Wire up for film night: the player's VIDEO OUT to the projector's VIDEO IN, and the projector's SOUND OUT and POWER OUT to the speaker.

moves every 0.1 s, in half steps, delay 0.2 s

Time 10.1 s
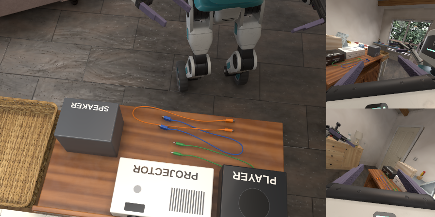C564 R512742464572507431434474429128e485784565 L609744469407507465465466587128e666795544

hold
B504500495
B516500482
B531499466
L498502494 B543498452
R498502498 B552497442
B556497437
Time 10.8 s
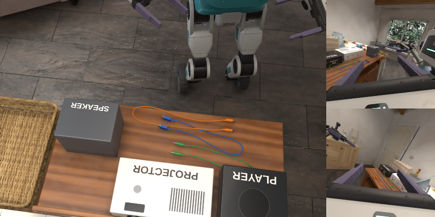C564 R506742460567507426429474434128e487784564 L603744458404507471471466590128e666795532

B556497437
B551497443
B542498453
B529499466
B514500483
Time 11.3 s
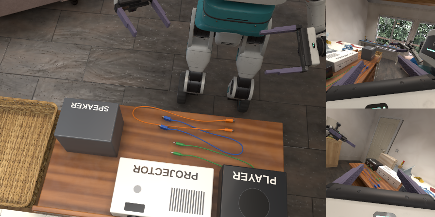C564 R487743448548507412416474452128e492784554 L581745424400507495493466594128e659795482

R502498502
hold
L502500500
hold
hold
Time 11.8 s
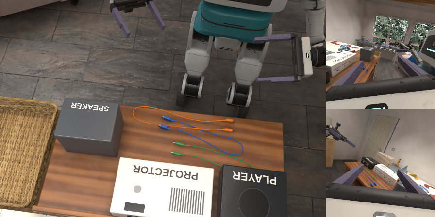C564 R483742447544507410414474456128e493784551 L576744419400507499497466594128e656795469

hold
L500494496496502492460
L498490490493506484460
L497502480489510477460
L495522470487510471460
L498546462485510469460
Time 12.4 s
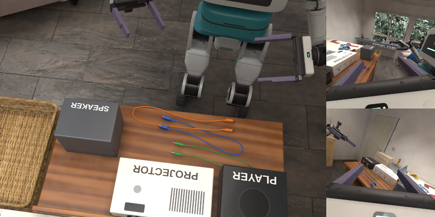C564 R483742447544507410414474456128e493784551 L576743417401513501497469595122e658792463

L498566456485512469460
L496582452485512471461
L496592452487510471500e495488476
L496596454487508471500e493492480
L496596456487508473500e493492482
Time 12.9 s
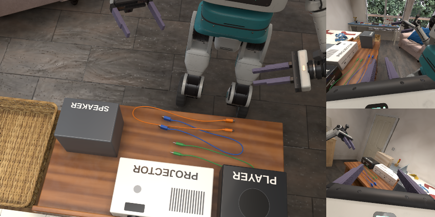C564 R483742447544507410414474456128e493784551 L575758406409541509501482598023e663783447

L498598460487508473500e493492482
L496598462485510471500e489492481
L496596466485510469500e487492479
L495586472485510471500e485492479
L497564480487508475500
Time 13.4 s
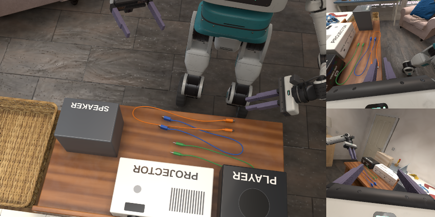C564 R483742447544507410414474456128e493784551 L574785395424564511508493599023e660781441

L496540490491504482500
L498518496494502490500
hold
L500500500
hold
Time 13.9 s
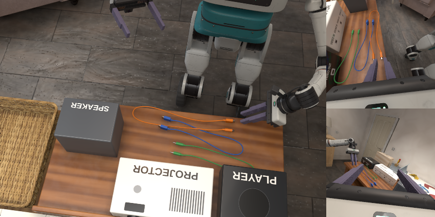C564 R483743447544507410414474456128e493784551 L573801390439579509514500599023e657779437

L498502502
L486510505
L473522511
L469530511502502500500
L472534507
L478532503
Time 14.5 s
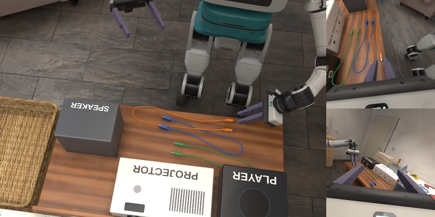C564 R483742447544507410414474456128e493784551 L570803391439579508514500599023e656781438

L486526503
L494514502
L498504500
hold
L500500500
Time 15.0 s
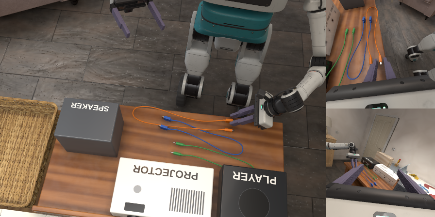C564 R483742447544507410414474456128e493784551 L565811392439579510515499599023e653783439

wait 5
L500502502
L500506500
L500510500498500500500
L500510500
L500510500
L502512500
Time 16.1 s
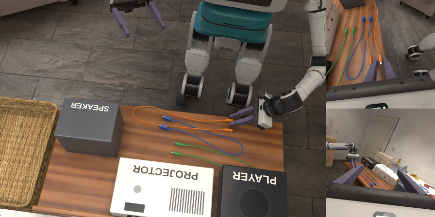C564 R483742447544507410414474456128e493784551 L565812392439579509515500599023e653783439

L502514500
L500500500
hold
hold
hold
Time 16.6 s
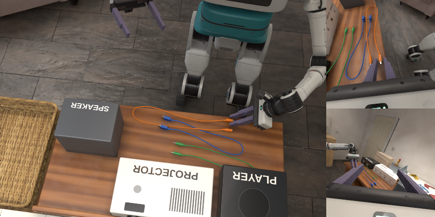C564 R483743447544507410414474456128e493784551 L565812392439579509515500599023e653783440

hold
hold
L502500502
L504498500502500500477
hold
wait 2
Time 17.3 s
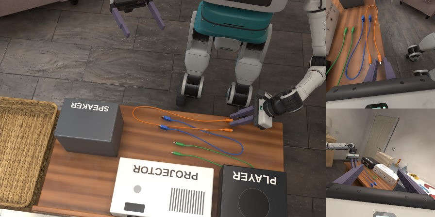C564 R483742447544507410414474456128e493784551 L565812392439579509515500599023e654783440

hold
hold
hold
hold
R493504476506498498460 L492484504
R484510447514494497460 L480464505496502502500
